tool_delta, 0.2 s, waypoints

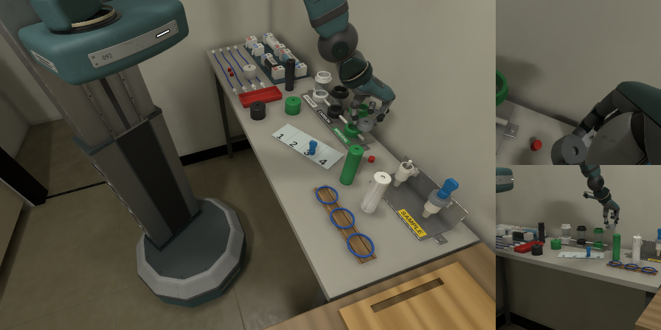R 278 421 524, 0 100 0, 100 0 -9, 20, tips 15 22 124, 15 69 125, 7 45 62. Base. Camera 576, -5 73 68, 100 7 0

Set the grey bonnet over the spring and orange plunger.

R458534497500500507485t501515496i502485496m500500500 B500500500
